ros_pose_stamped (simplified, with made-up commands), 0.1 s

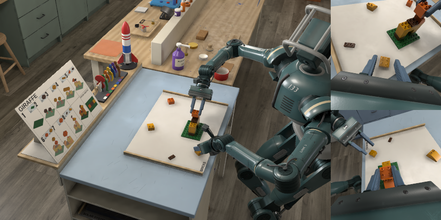R 481 -122 123, 31 67 -68, 90 -43 0, 31. L 481 53 59, 30 -65 -70, -91 -42 0, 48. Base. Camera 785 1240 1221, -9 -78 -62, -99 10 2
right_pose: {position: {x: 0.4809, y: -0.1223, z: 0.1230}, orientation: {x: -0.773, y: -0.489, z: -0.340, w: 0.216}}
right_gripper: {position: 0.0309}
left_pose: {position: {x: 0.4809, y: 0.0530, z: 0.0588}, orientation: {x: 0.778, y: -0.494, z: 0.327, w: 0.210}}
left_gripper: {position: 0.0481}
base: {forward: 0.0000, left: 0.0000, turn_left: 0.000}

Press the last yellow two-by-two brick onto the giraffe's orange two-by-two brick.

right_pose: {position: {x: 0.4810, y: -0.1224, z: 0.1231}, orientation: {x: -0.773, y: -0.489, z: -0.340, w: 0.216}}
right_gripper: {position: 0.0000}
left_pose: {position: {x: 0.4803, y: 0.0528, z: 0.0586}, orientation: {x: 0.779, y: -0.491, z: 0.329, w: 0.209}}
base: {forward: -0.0002, left: -0.0001, turn_left: 0.000}
